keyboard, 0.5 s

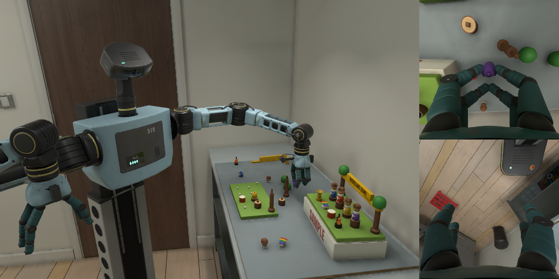R -366 382 566, 0 100 0, 65 0 76, 112, tips 19 -66 131, 19 66 131, -19 66 131, -19 -66 131. L 357 563 1106, 1 100 0, -2 0 100, 16, tips 18 16 130, 19 -16 131, -19 -6 127, -19 5 127. Base. Camera 652, -1 30 95, 100 5 0

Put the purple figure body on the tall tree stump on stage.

L> a62 r32 s39 e54 x15
